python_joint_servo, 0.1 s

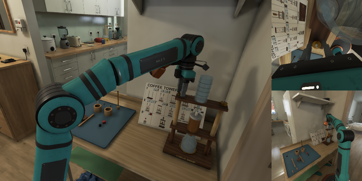R joints 57 9 70 0 101 -154, 425 -566 363, 0 0 -100, -99 -12 0, 38. Base. Camera -217 -338 676, 90 -1 -44, 1 -100 4
arm.servo_j([1.002, 0.162, 1.214, 0.006, 1.763, -2.695])
arm.gripper.move(0.038)
base.move(0.000, 0.000, 0.000)

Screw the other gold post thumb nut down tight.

arm.servo_j([1.000, 0.164, 1.213, 0.005, 1.767, -2.739])
